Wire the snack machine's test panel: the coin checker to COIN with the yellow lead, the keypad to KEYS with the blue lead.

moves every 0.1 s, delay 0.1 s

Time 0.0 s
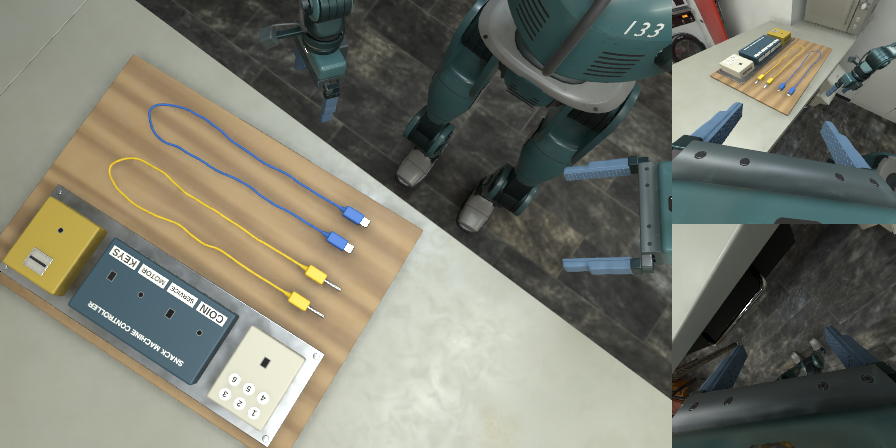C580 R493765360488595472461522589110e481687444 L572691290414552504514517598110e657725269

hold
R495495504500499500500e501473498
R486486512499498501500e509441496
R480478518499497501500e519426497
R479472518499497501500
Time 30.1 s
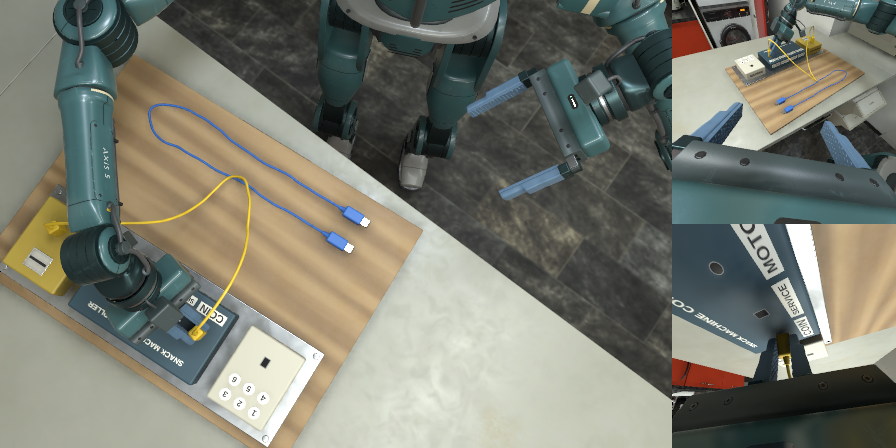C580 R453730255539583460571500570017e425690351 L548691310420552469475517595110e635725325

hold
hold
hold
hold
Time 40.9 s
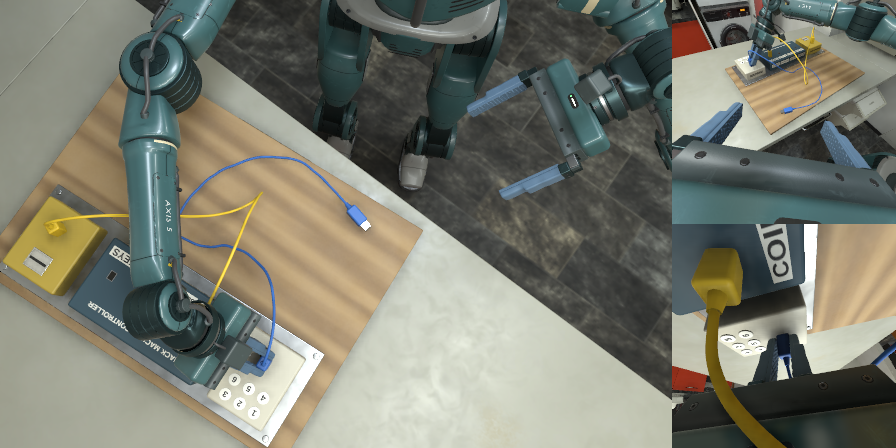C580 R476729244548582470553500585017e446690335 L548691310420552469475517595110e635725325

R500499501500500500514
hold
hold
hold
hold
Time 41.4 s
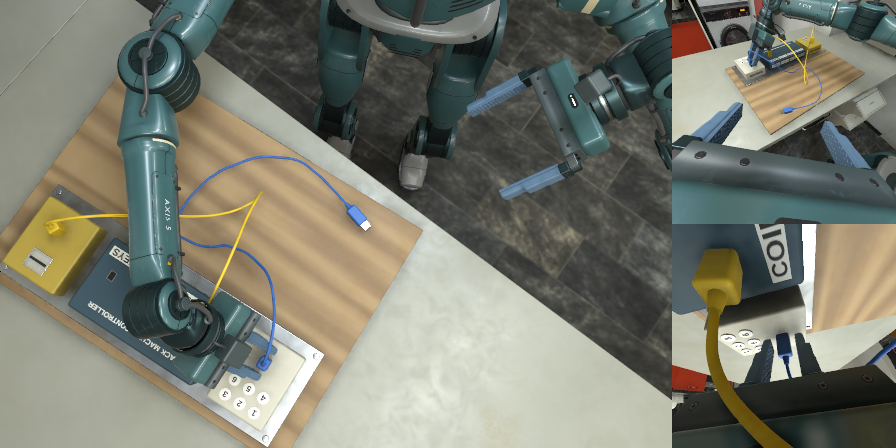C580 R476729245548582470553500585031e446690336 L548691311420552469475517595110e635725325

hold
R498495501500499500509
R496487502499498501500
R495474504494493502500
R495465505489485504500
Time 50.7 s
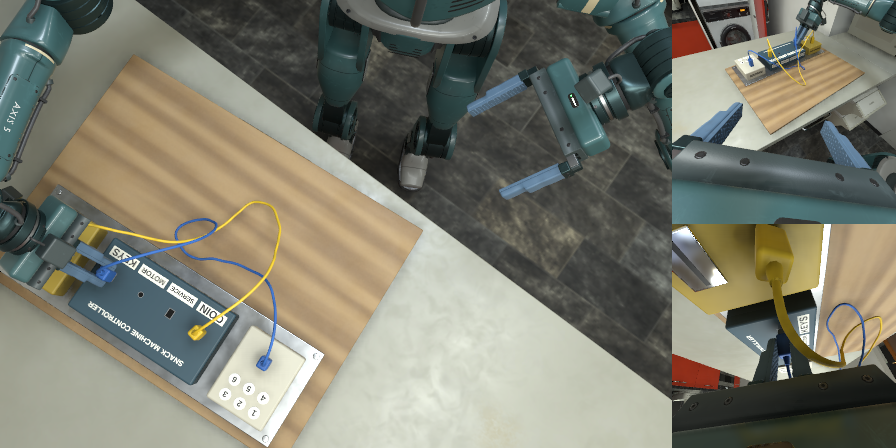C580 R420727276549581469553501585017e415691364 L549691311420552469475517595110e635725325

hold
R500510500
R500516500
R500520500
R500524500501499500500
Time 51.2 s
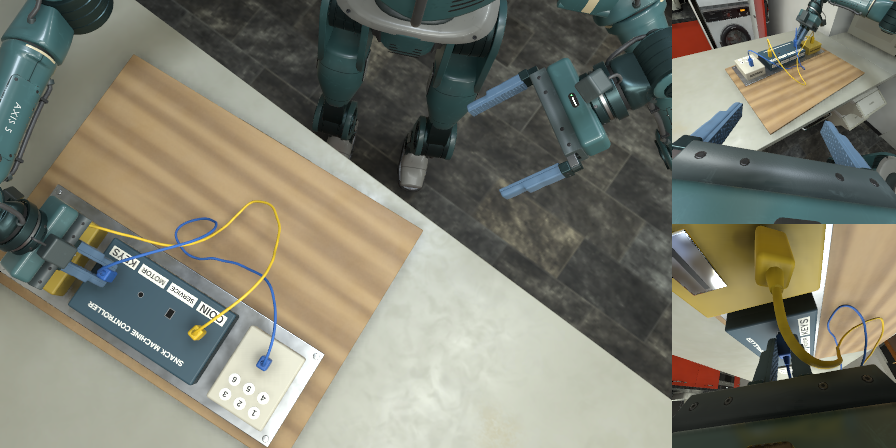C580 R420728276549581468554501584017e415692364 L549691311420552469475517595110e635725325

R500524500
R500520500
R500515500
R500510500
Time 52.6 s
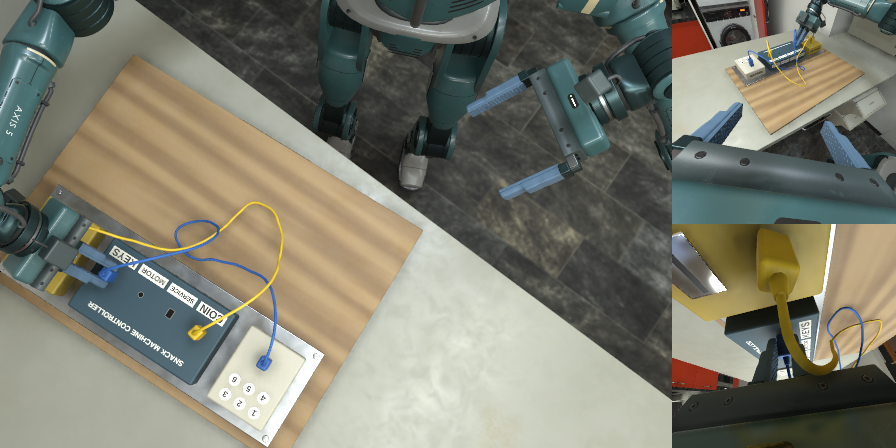C580 R420729276549581469553500585022e415692364 L548691310420552469475517595110e635725325

hold
hold
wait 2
R498494502499500500509
R496486503
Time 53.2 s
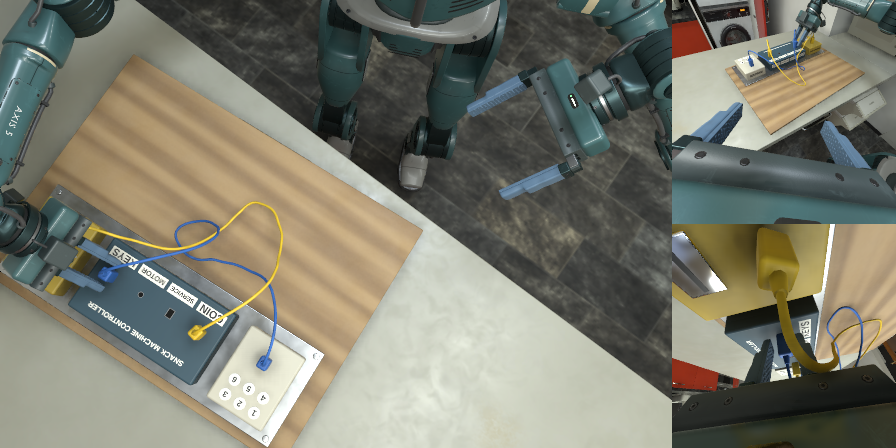C580 R420729276549581470553500585031e415692363 L548691310420552469475517595110e635725325

R495472505498501501500
R496459507496502502500
R500450509493502502500
R504446511491503503500
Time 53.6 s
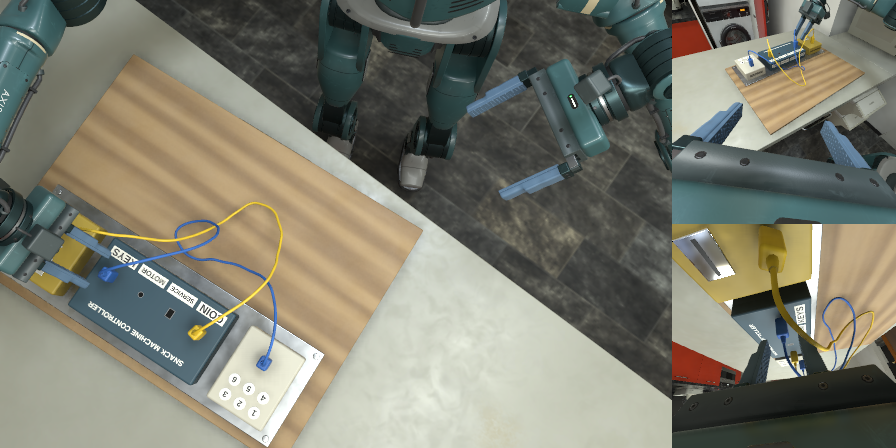C580 R418718278548581466554504584040e413688367 L548691310420552469475517595110e635725325

R510449517490504504500
R515454523489504505500e486488540
R517462527490503506500e488492540
R517469527491503506500
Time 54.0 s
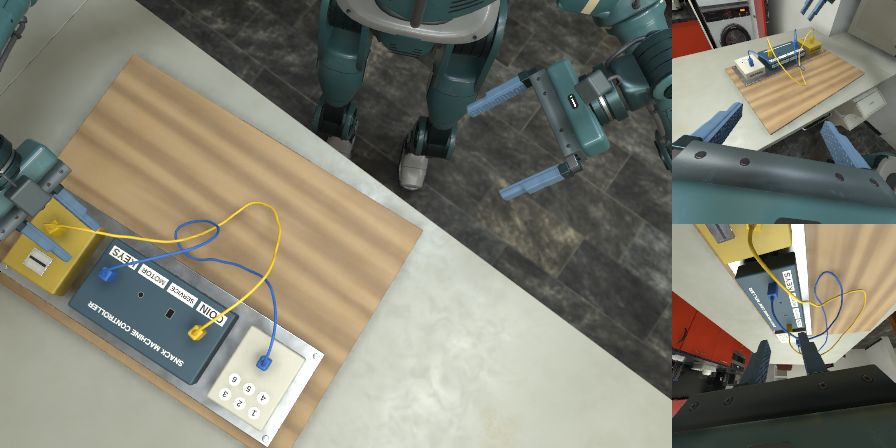C580 R422697285541578452558519580040e408682380 L548691310420552469475517595110e635725325

R512481519494502504500
R507491510497501502500
R503497503
hold
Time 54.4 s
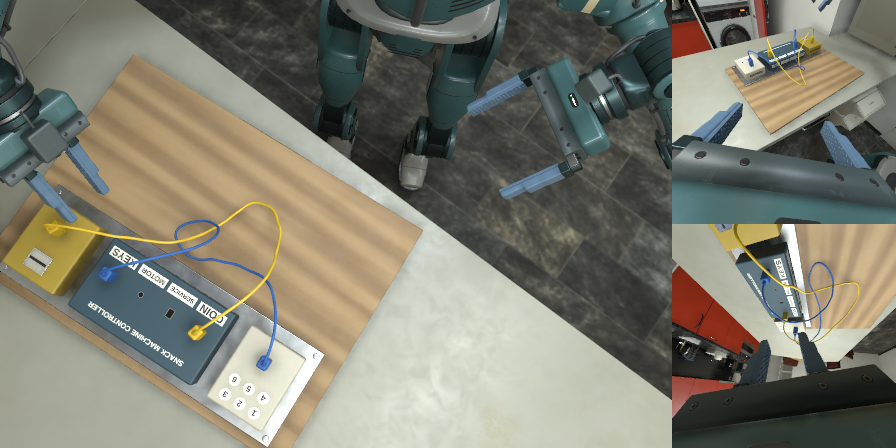C580 R427689294534575443559530575040e405682391 L548691311420552469475517595110e635725325

hold
R500500500
hold
hold
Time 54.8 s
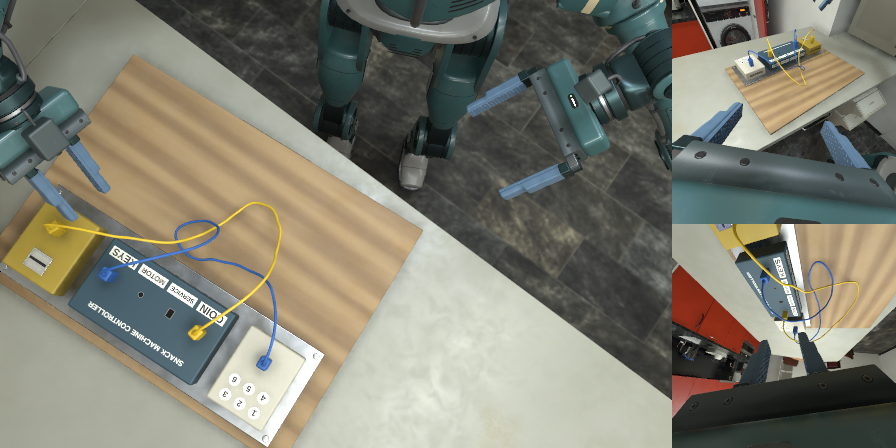C580 R427688294534575443559530575040e405682391 L548691310420552469475517595110e635725325

hold
hold
hold
hold
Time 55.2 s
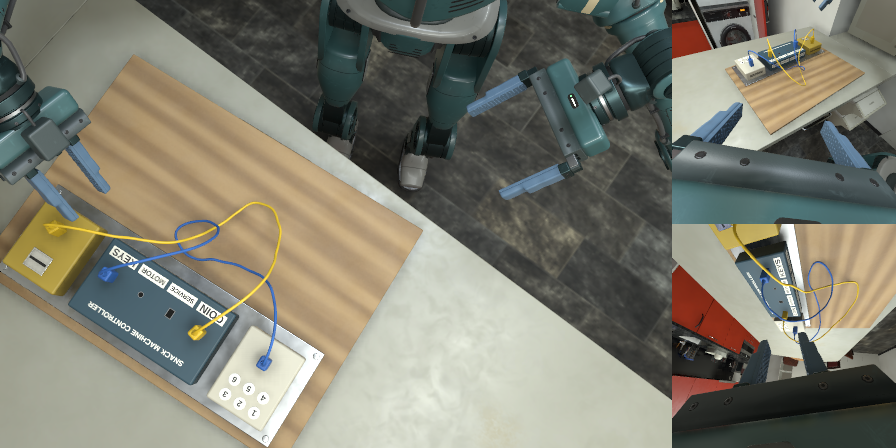C580 R427688294534575444559530575040e405682391 L548691310420552469475517595110e635725325

done
